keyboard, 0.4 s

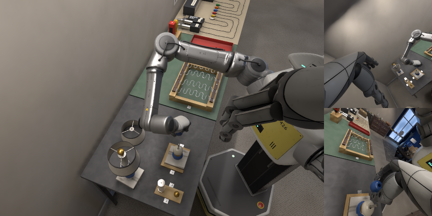R 71 925 512, 1 100 1, 77 -1 63, 34, tips 14 24 134, 26 74 136, 7 74 135, -11 46 60. L 149 250 127, 0 100 0, 89 0 -46, 104, tips 9 10 133, 25 -112 135, 6 -113 135, -11 -113 131. Base. Camera 1915, -1 82 58, 100 1 0

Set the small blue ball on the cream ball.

R> d2 r2 s2 x15 thumb -1 -6 2 index 0 3 1 middle 0 2 1 L> w1
